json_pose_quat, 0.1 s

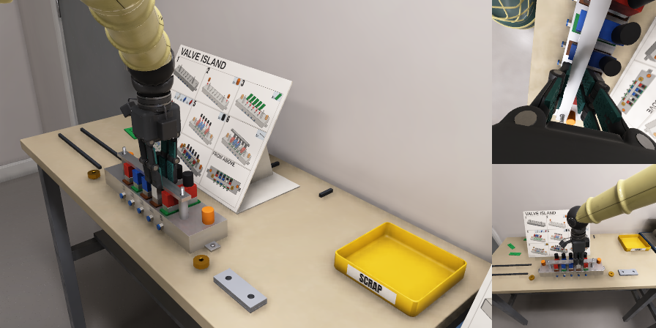R 636 -156 104, 0 0 -100, 99 15 0, 21. Camera 322 -997 570, 47 76 -45, 85 -52 0
{"arm": {"position": [0.636, -0.156, 0.104], "rotation": [0.000, -0.653, -0.758, -0.001], "gripper": 0.021}}

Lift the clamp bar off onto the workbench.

{"arm": {"position": [0.636, -0.156, 0.120], "rotation": [0.000, -0.652, -0.758, -0.002], "gripper": 0.000}}
